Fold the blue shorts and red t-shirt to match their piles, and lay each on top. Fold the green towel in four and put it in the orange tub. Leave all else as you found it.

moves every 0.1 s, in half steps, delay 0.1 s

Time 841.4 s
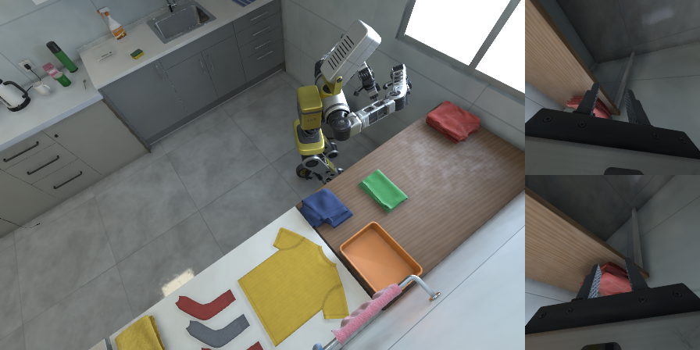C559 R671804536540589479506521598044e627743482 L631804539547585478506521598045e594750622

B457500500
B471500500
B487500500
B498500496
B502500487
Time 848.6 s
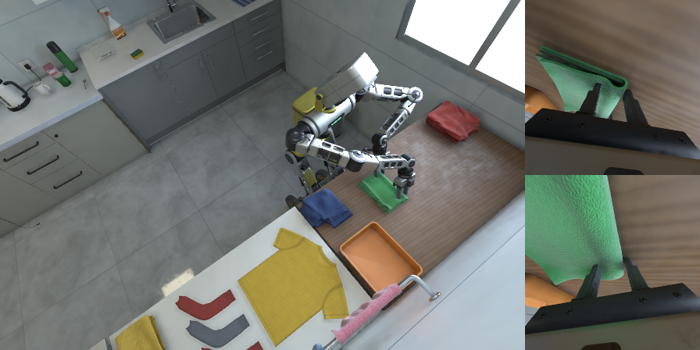C559 R641833395505589455583521552034e570762411 L619833429511586449583521553038e661766508

R497506497501500499497 L497502497500500500491
R497506497503500500490 L497504497500500500490
R496504496501500501490 L497504497500500500496
R497504497500500500495 L497504497500500500497
L494504497
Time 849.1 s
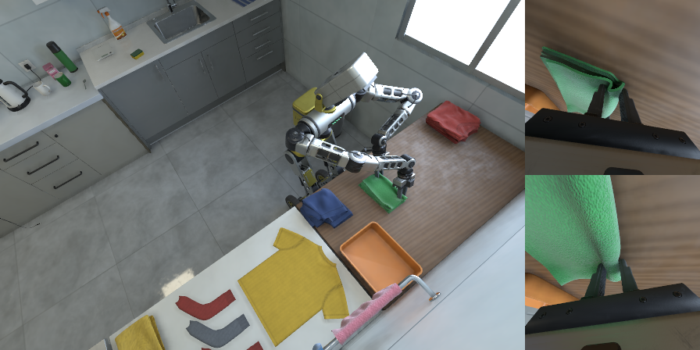C559 R640833394505589455583521552021e570761410 L619833428511585449582521553023e661766507

R497506497501500499492 L496506499503500500493
R496506496 L496506499
R496506496501500501492 L497506497500500500494
R494504497501500501492 L496504499
R497506497 L496504499501502501494
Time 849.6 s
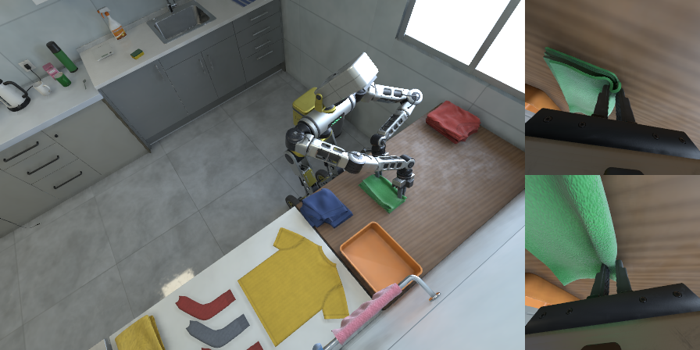C559 R639833394505589455583521552012e569761408 L618833427511585448582521553013e660767506

R496506496 L496506499
R496506496500500500494 L496506499503500500494
R494504494 L493506499503500500494
R494504494500500500495 L493504499501500501495
R496506496500500500495
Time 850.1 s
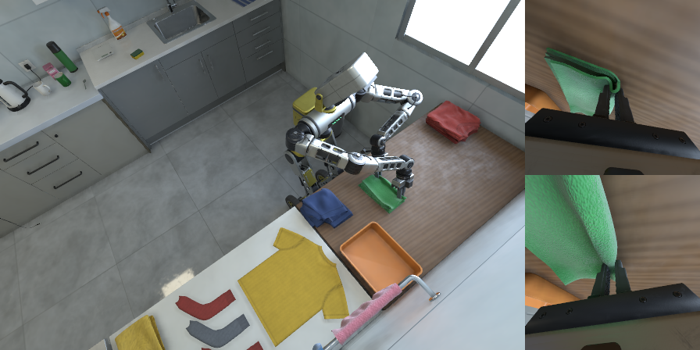C559 R639833394506589455583521552010e568760407 L617833427511585449582521553010e660767504

R499506496500500500495
L497506500
R499504499
hold
R500506497 L499506501
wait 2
R496494496 L494496500
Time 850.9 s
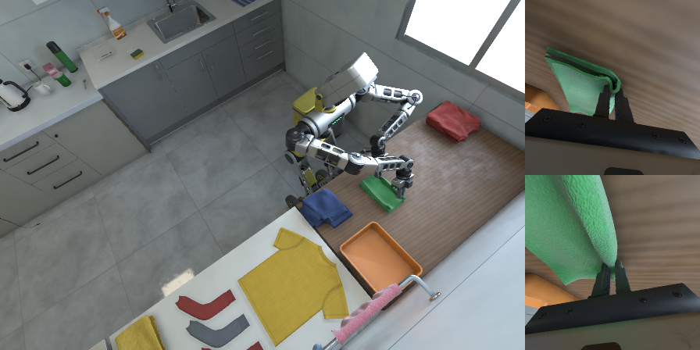C559 R638833393506589455583521552010e568760406 L617833427511585449582521553010e660767504

R493482493 L493484499
R492472492 L490474496501502499500
R493464493 L489466494
R490460493 L490462493501500499500
R489458492 L489460492
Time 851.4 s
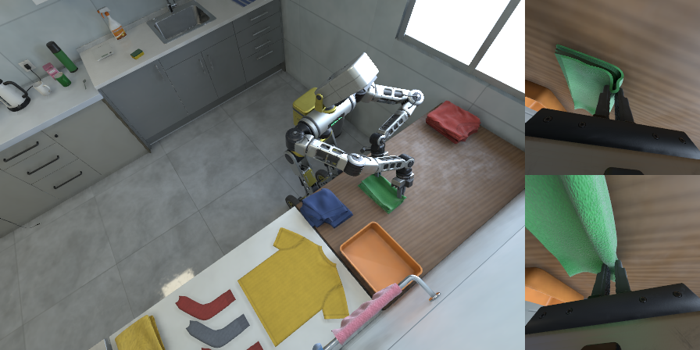C559 R637828392506589455583521552010e567756402 L615827426511586449583521552010e661765502

R486456489 L484458490
R483456486 L482456487e499474470
R480454483 L479456484
R477452480 L476454482
R476454479 L475454480
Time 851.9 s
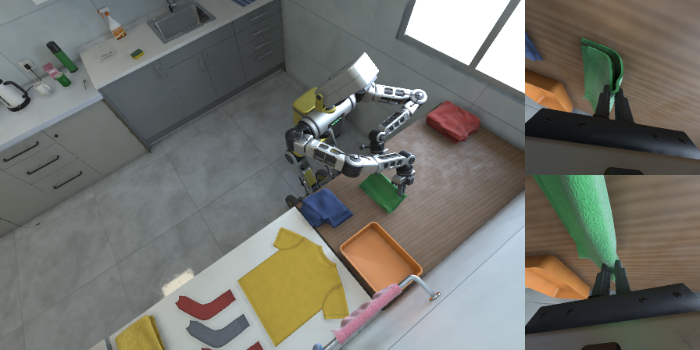C559 R633816389506589456583521552010e562747395 L611816423511586450583520553010e660759496

R476454479 L476454479
R477456480501498501500 L476456479
R479458479 L476458479500498500500
R480460477500498500500 L476460476
R480462477500496500500 L475462475500496500500e484470456
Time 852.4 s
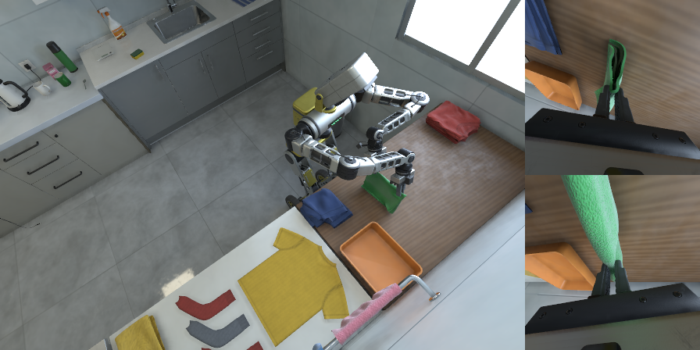C559 R626803384506590456582521553010e555739388 L605804417511586450582520553010e658754485

R480464477500496500500 L476464476500496500500e483472458
R482466476500496500500 L477464475500496500500
R484464476499494501500 L477466472500496500500
R484468473499494501500 L477468469500494500500
R486468472500494500500 L479468467500494500500
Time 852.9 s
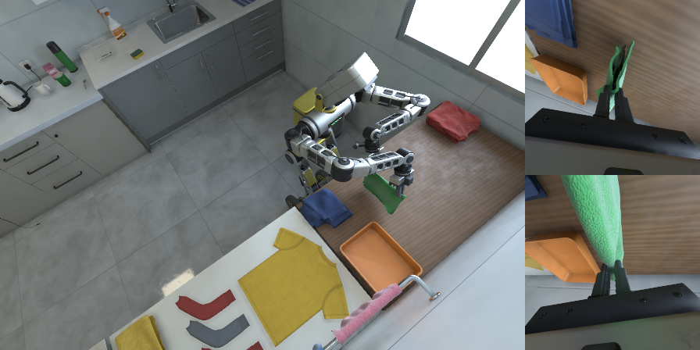C559 R621793378508590456580521557010e548733383 L598794410513586450580520556010e653748474

R487472473 L482470467500494500500
R490476476500496500500 L484476473
R492480480500496500500 L489482480500496500500
R496490490 L494490489
hold
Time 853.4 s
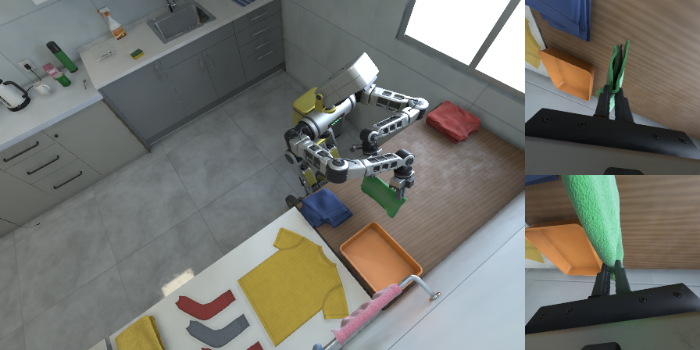C559 R618786371510590457578521560010e542729380 L594787402516586451578520560010e647744466

hold
hold
hold
hold
hold
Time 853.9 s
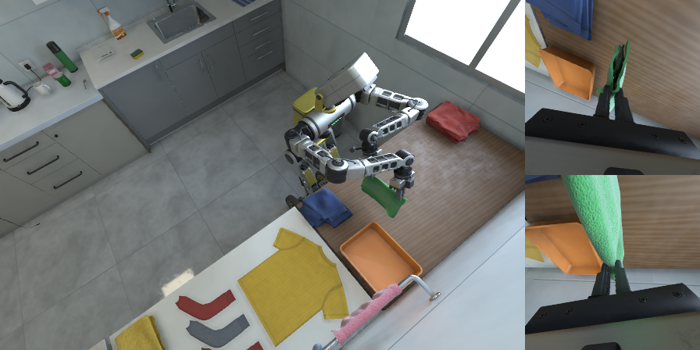C559 R618786370510590457578521560010e542729380 L593786402516586451578520560010e647744466

hold
hold
hold
hold
hold
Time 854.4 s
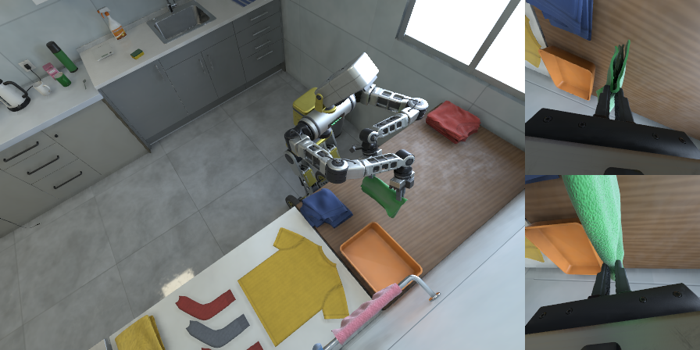C559 R618786370510590457578521560010e542729380 L593786402516586451577520560010e647744466

hold
hold
hold
hold
hold
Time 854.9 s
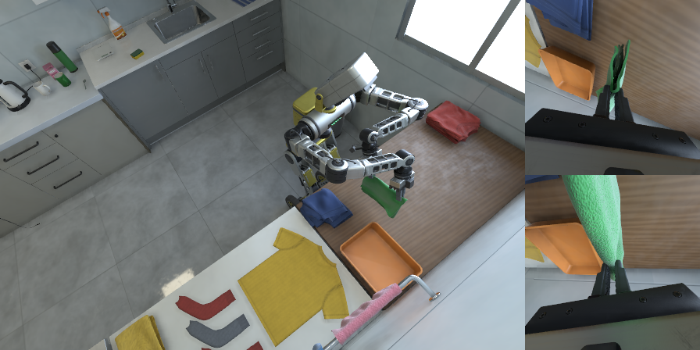C559 R618786370510590457578521560010e542729380 L593786402516586451577520560010e647744466

hold
B508500493
B523500482
L501502499 B537499472
R501504493 L501504496 B543499468
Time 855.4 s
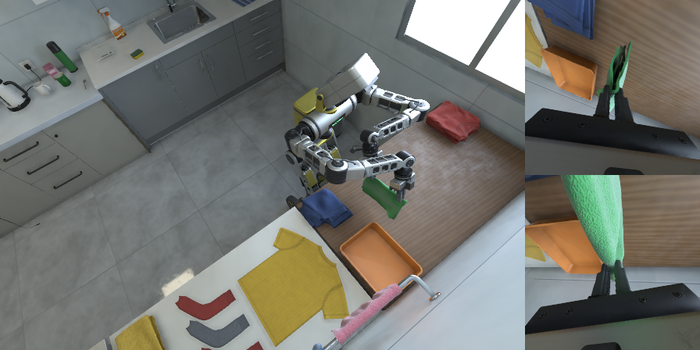C559 R617785366509589456579521558010e542729377 L594786398515586450579520558010e649744460

B538499471
B524499482
R500498503 L499498504
hold
hold
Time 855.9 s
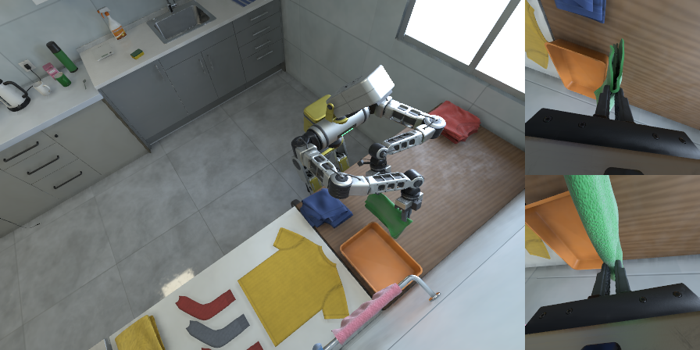C559 R617786346505590456583520552010e543729364 L596787380510586450583520552010e656744438

hold
L501500499
hold
hold
hold
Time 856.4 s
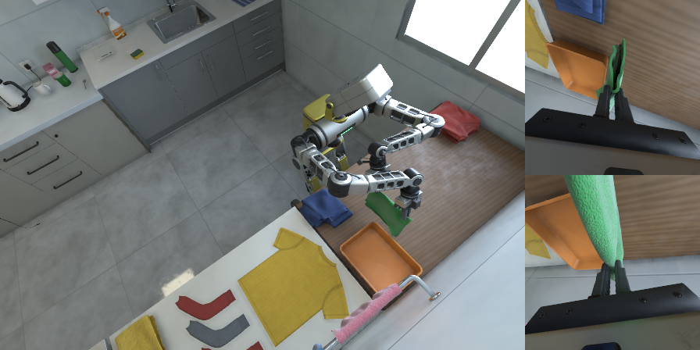C559 R617786347505590456583521552010e542729365 L596786381511586450583520552010e655744439

R500500500 L500500500
hold
hold
hold
hold
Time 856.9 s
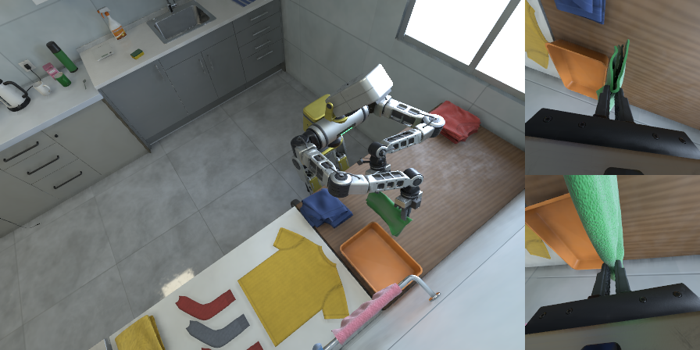C559 R617786347505590456583521552010e543729365 L596786381511586450583520552010e655744439

hold
hold
hold
hold
hold
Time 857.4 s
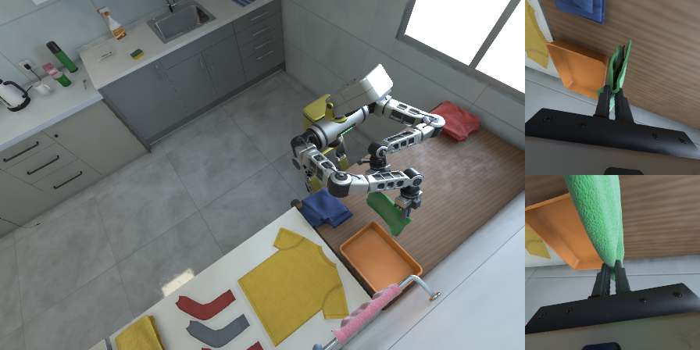C559 R617786347505590456583521552010e542729365 L596786381511586450583520552010e655744439

hold
hold
hold
hold
hold
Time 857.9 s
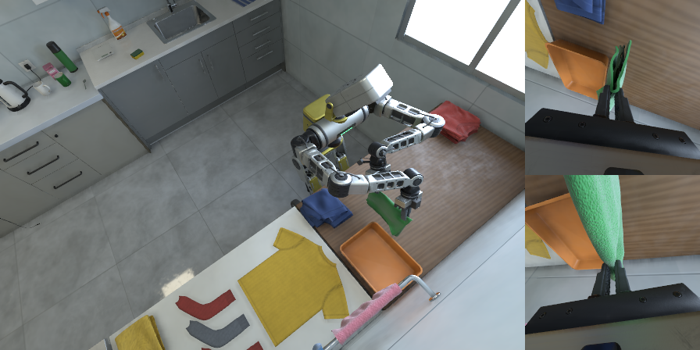C559 R617786347505590456583521552010e542729365 L596786381511586450583520552010e655744439

hold
L500498500
R500494497 L500492497
R501486493 L501486493
R501478490 L501480490499500501500
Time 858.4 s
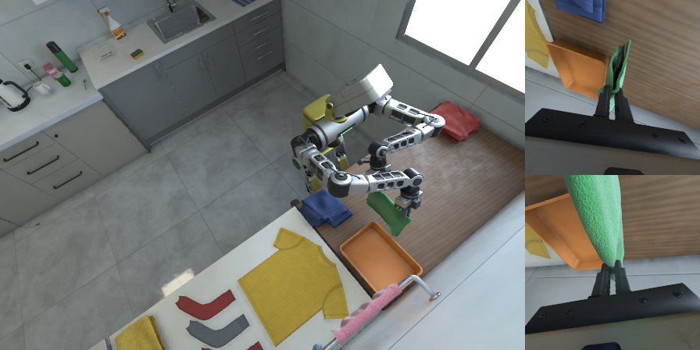C559 R617786347505590456583521552010e542729365 L596786381511586450583520552010e655743439

R501476490499498501500 L500476489
R503476489 L501474487
R503478486499500501500 L501476484499500501500
R501482484499500501500 L501482484
R500488483 L501488482499500501500
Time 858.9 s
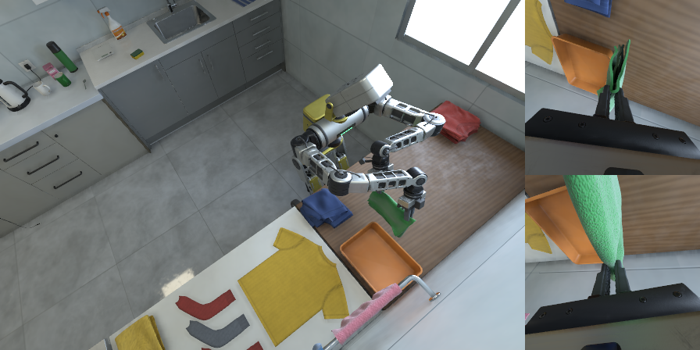C559 R617780344505589455583521552010e543727366 L596780377510585449583521552010e655741438

R500494477497500503500 L499492476497500503500
R496496470497498503500 L494496469497498503500
R493500465497498503500 L490498462497498503500
R487500456497498503500 L486500455497498503500
R484500451497498503500 L483500449497498503500
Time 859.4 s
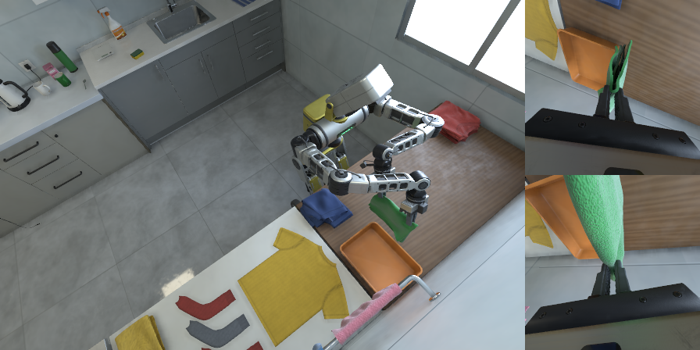C559 R617778337504589454582524553010e543727366 L595778370509585448582524553010e652741436

R482498448496498504500 L480498446496500504500
R480498446497498506500 L477498446497500506500
R479498445497498506500 L477498446497498506500e463496475
R477500446496500504500 L476500448496498504500
R477500449496500504500 L476498451496500504500
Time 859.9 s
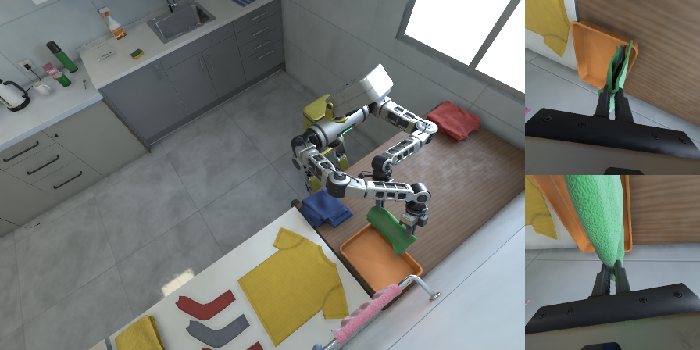C559 R612777323501588452580528553010e541729364 L590778356506584447580528554009e643742429

R479500453494500506500 L477500455494500506500
R479500456494500506500 L477500455494500506500
R476502456496500507500 L475502455494500506500
R475502455496500507500 L475502455496500507500
R473504456496500507500 L473504456496502507500
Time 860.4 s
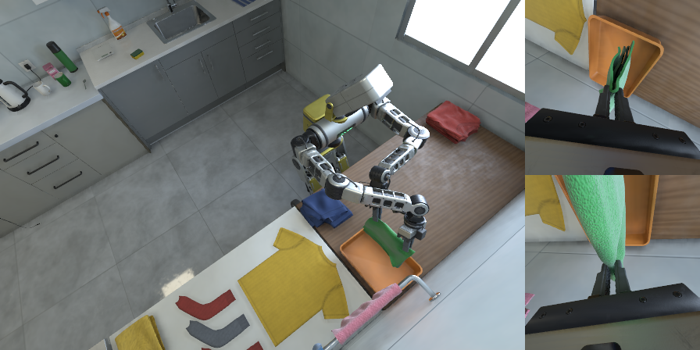C559 R606778311497586449578533552010e540731363 L584778344503583444578533553009e634743423

R475504458494500506500 L475504458494500506500
R475506460494500506500 L475504460494500506500
R476506465496500507500 L476506465494500506500
R479508470497500506500 L480508472496500504500
R484508476496498504500 L483508477496500504500
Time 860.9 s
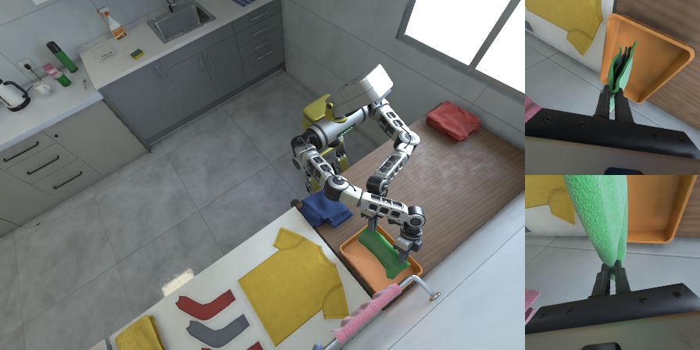C559 R599779300492584446576540551010e539733362 L577779332498581441576539551009e623746419

R486510480 L484510482
R489512486497500503500 L489512486499500504500
R489516489 L489516489
R490520490500500503500 L492520489e486504497
R490524490500500503500 L490524490499500501500
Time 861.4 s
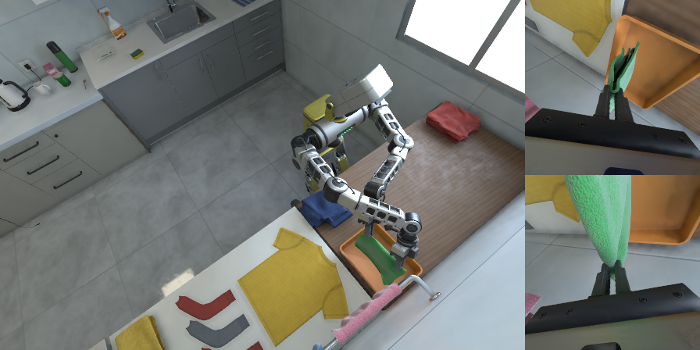C559 R595782294490582444575544550010e538735361 L573782327496579439575543550009e618748418

R492524492 L490522490497500503500
R492522492497500503500 L493522493
R493520493 L494522494
R494518494 L494518494499500501500
R496512496 L496512496
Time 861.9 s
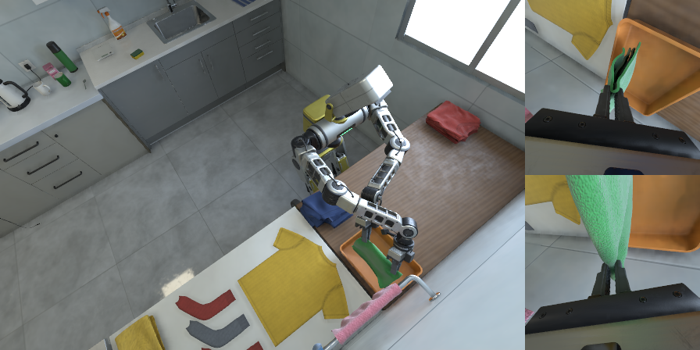C559 R593788292488581443574545550010e538739361 L571788324495578438574545550009e615751417

R499506499
L500502500
R500500500
hold
hold
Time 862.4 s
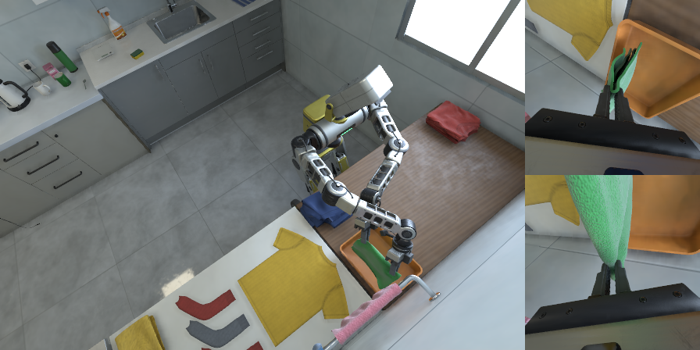C559 R592790291488581443574545550010e538739360 L570790324494578438574545550009e614752417

hold
hold
hold
hold
R499508499 L499510499
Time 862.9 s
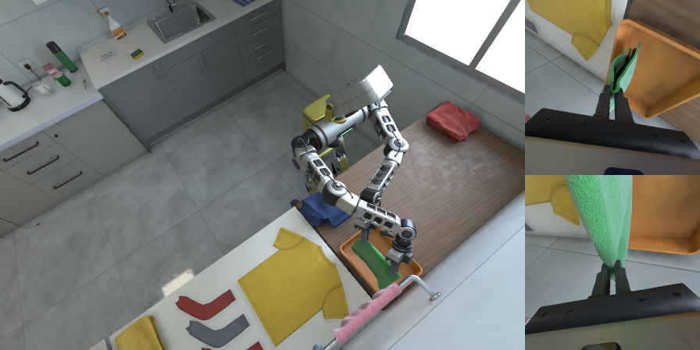C559 R592790291488581443574545550010e538739360 L570791324494578438574545550009e614752417

R497518497 L494518497
R496524496 L493522496
R497524497 L496522499
R507526504501500499500 L506526506501502499500
R518530513501500496500 L518530513503502497500
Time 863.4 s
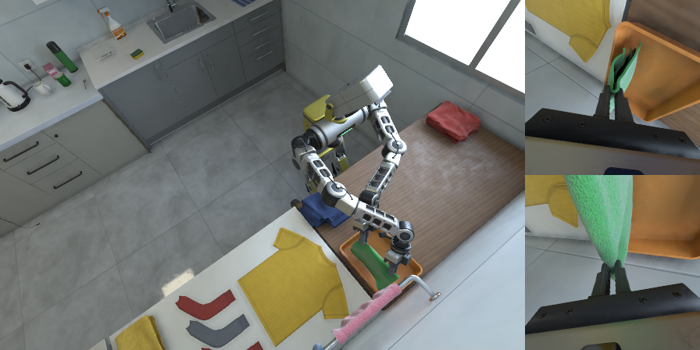C559 R591795290488582443574545550010e537742360 L569795323495578438574545550009e613754417

R525530517503500494500 L524532516504500496500
R524532516503498494500 L525532517504500496500
R521530513504498493500 L521530516504500493500
R520530514504500493500 L518528513504500493500
R518530513504500493500 L516530513504500493500
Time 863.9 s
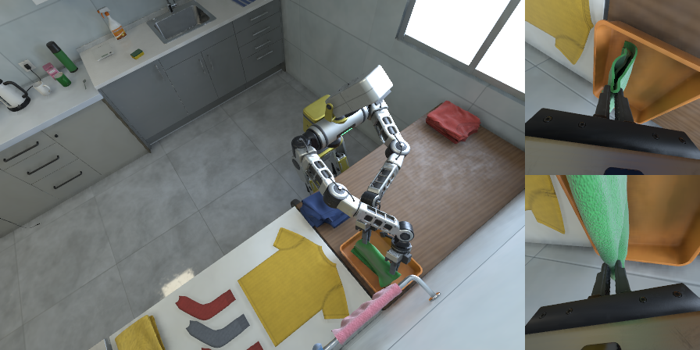C559 R597803294493584446576540551010e540746361 L575803327498580440576540551009e618758418

R518530513504500493500 L518530513506500494500
R517530511506500494500 L518530513506500494500
R517526511504500496500 L517528511504500493500e507500501
R510516507501500496500 L510518507503500494500e504496501
R503506503
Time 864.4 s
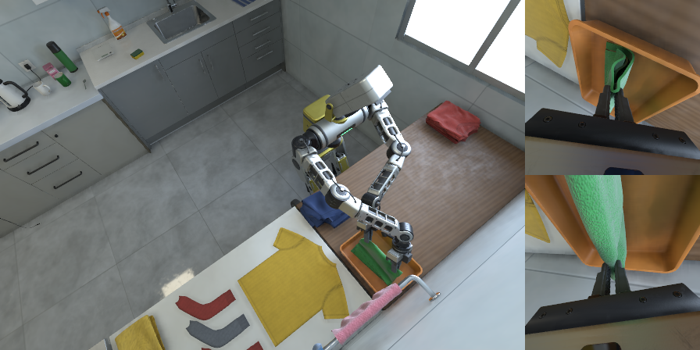C559 R602811297497586449578534553010e542750362 L580811330502582443578534552009e621760419

hold
L500498500
hold
hold
R507512504501500499500 L508512506501500499500
R516522510504500496500 L516522510503500494500
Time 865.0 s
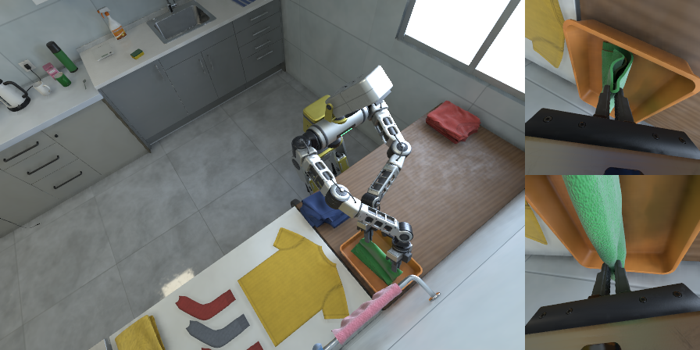C559 R602812298498586449579533552010e542751361 L580812330503583444579533553009e621760419

R520528511504498496500 L520528511504500493500
R518526513504498496500 L518528513503500494500
R518528513504500496500 L517528514503500494500
R517526511503500494500 L518526513503500494500
R516526510503500494500 L517524511504500496500
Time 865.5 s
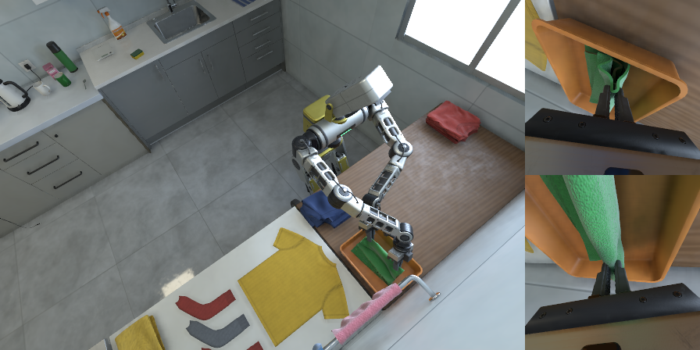C559 R607819301501588452580528554010e546755363 L585819333507584446580528553009e624763420

R514524508503500494500 L513524510504500496500
R513524510504500496500 L511524508504500496500
R511524508504500496500 L513524510503500494500
R514524508 L514524508503500494500
R513524510501500496500 L511524508
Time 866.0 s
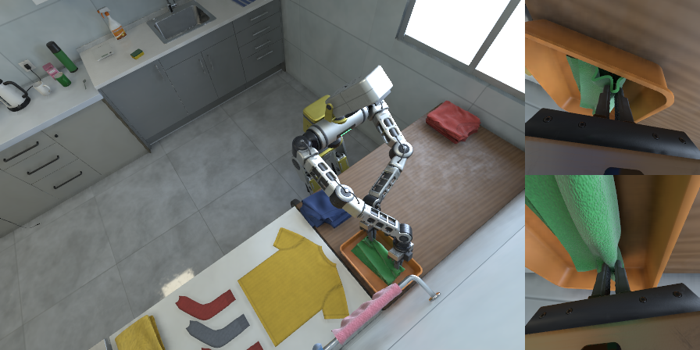C559 R611826303506589455581522555009e548759365 L589826336511585448581522554009e625766421

R507518504501500496500 L507518504503500497500
R500512500 L501514501
R500510500503500497500 L497512500503500497500
R500512500 L500510500
L500508500
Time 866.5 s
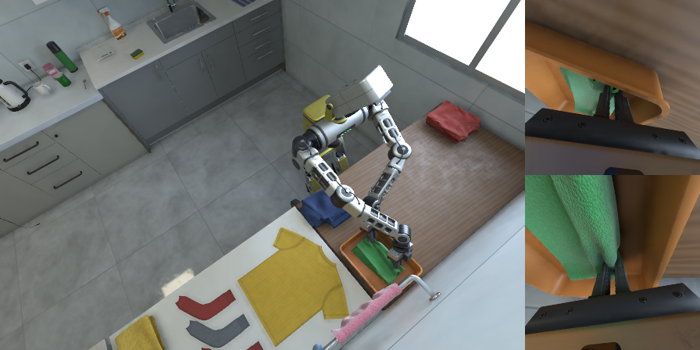C559 R612830304508590457581519555009e549762366 L590830337513585450581520555009e625768422

hold
hold
hold
R503498500 L500500503
R507496501499498501500 L503496506500502503500
R508494503497498503500 L506496508
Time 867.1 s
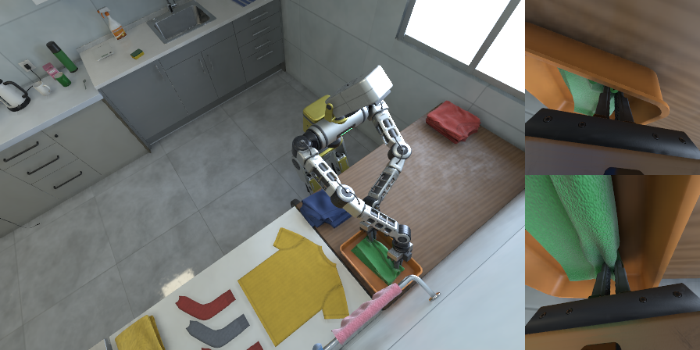C559 R612830305508590457581519555009e550762367 L590830337513585450581520555009e624768422

R508494503496500504500 L507496507501500504500
R508496503 L506496506500500506500
R507500504497500503500 L508500506499500504500
R507502504497500503500 L508502506497500503500
R507502504497500503500 L506502506497500503500e514496506
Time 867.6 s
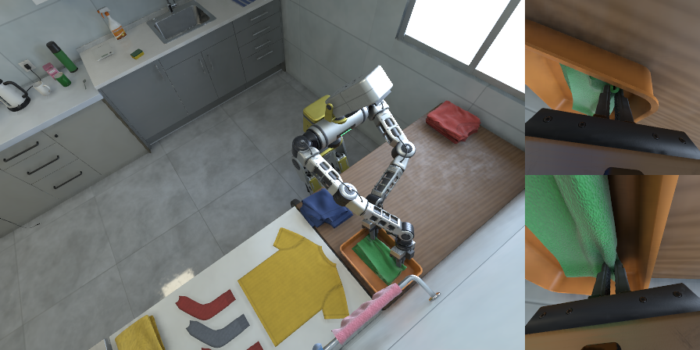C559 R614829306505589454580524554009e553762369 L592829339509585449581524554009e629768423

hold
R500500500499500501500 L501500501
hold
hold
R501498499499500501510 L501500499500500503510
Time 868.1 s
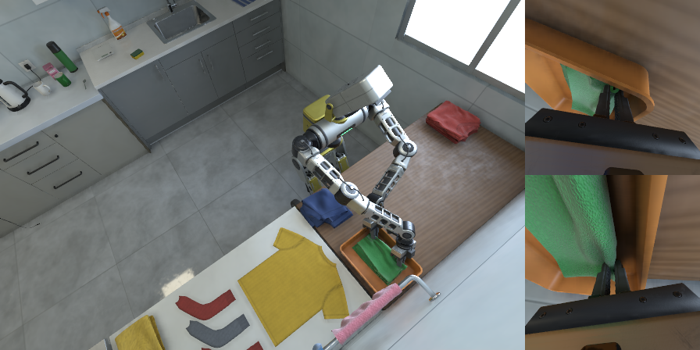C559 R615829306504588453580525554009e554762370 L593829339509585448580525554009e631767424

R501496499499500501515 L501498499500500503515
R499496499 L501496499500500500500
R499496499500500500507 L497494497500500497507
R497496497501500499500
R499496499 L497496497501500499500
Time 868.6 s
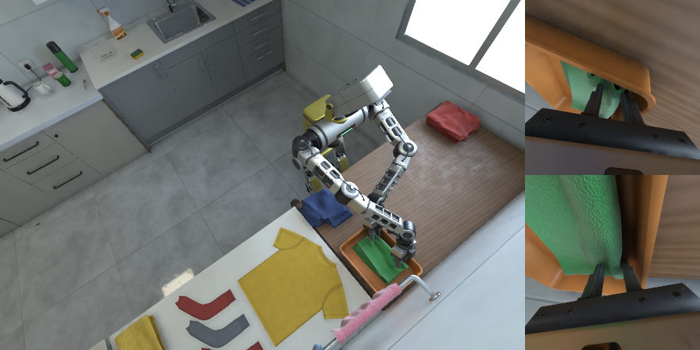C559 R615828306503588453580526554031e555762370 L593828339508585448580525554031e631767424

R499492499 L499490499
R497486500 L497484500
R497476503501500499500 L499476504501500499500
R497466506 L497468506
R496462507501500496500 L496462507501500496500
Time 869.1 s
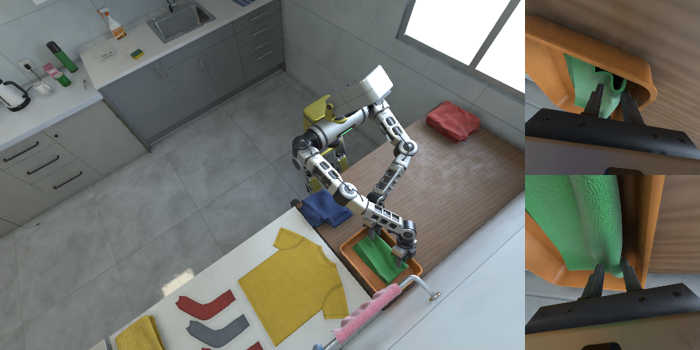C559 R614824306504589454580524554031e552759368 L592824339509585449581524554031e631765424

R496462510 L496462507
R496462507503500497500 L496462507501500499500
R496462507503500497503 L499462507503500497503e503470497
R489466508 L490466510
R480468511503500497503 L482468510503500497503
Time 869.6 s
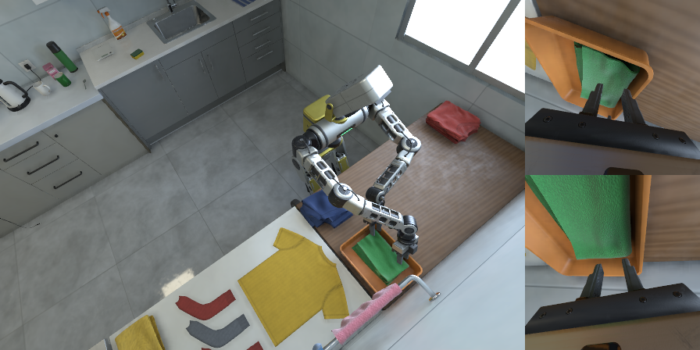C559 R613814308507589455581521555034e546752363 L591814341512586450581521554034e632759423

R477470511 L477470511
R479470513503500497503 L477468511500500497503
R480470511 L477468511501500496500
R480472511501500499500 L479472510
R487482507501500499500 L489484506
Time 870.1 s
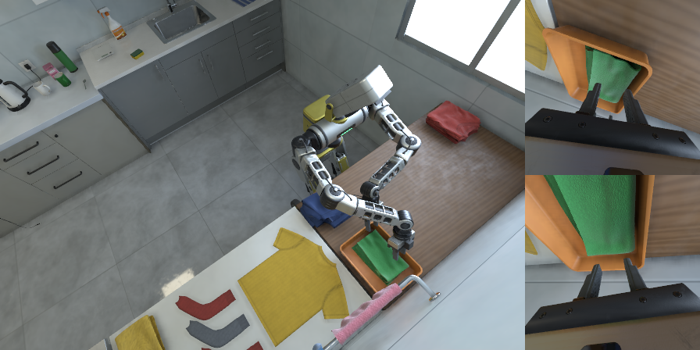C559 R608806311509590456581519555040e536745359 L586806344514586451582518555040e630754422

hold
L500500500
hold
R499502496500500500491 L501502499500500500491
R492514480501500499500 L510512496503500500500
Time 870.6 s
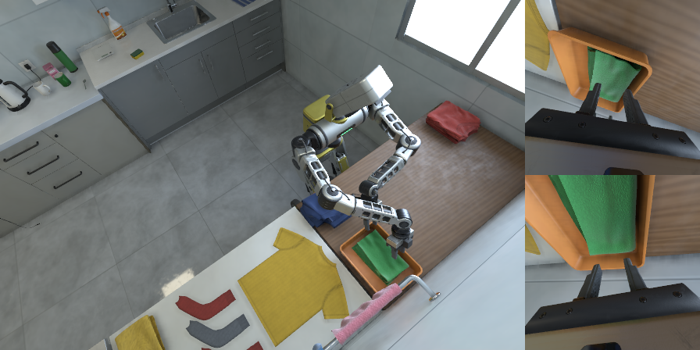C559 R606804312509590457581518555040e533744358 L584804345514586451582518555040e629753421

R483524463503500497491 L520524494507500499488
R479530456504502496500 L524530493507500499500
R479530456503502494492 L523528494506500497492
R480528458501500496500 L524528496506500497500
R480530458501500496493 L523528494507502499493
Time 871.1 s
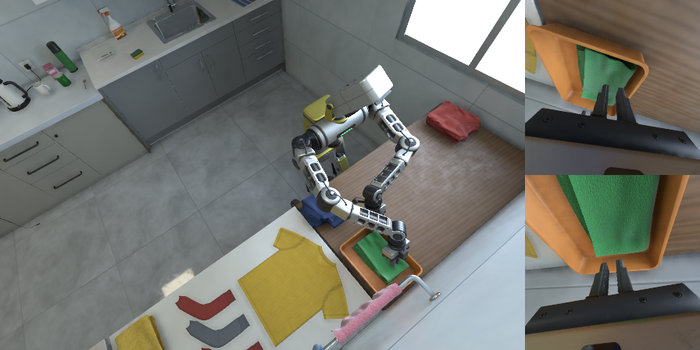C559 R602810302512591459582514555015e532748358 L590810343515588456582514556014e629756421

R480530458503500497500 L524530493507502499500
R480530458503500497500 L523530494506500500500
R490534473 L514534494
R500540489 L507540496e493514499
R504544496 L501544496
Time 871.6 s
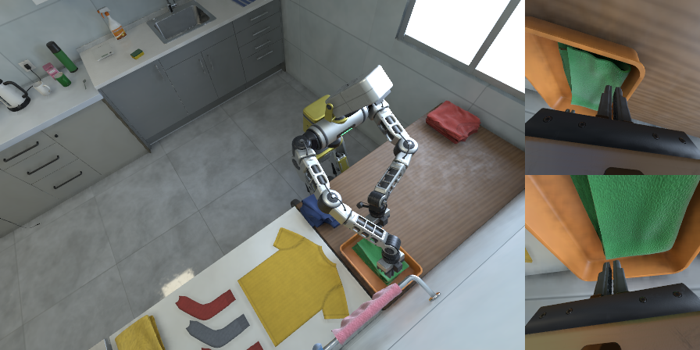C559 R598819293514591461583511555005e534755358 L595819342515590460582511556005e629760422

R500542497 L503542497
R501534499 L501534499
R501524499 L501524499
R501520501 L500520500
R500520500 L500520500
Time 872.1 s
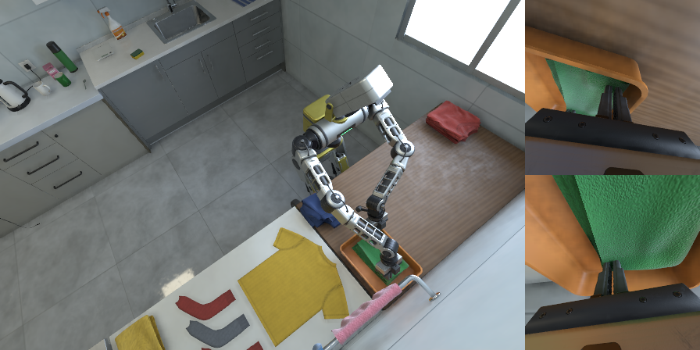C559 R598828292514591461583511555005e538761360 L595828341515590460582511556005e627765422

R499514499 L500514500
R500510500 L499510501
hold
R500502500 L500502500
R500490500 L500488500
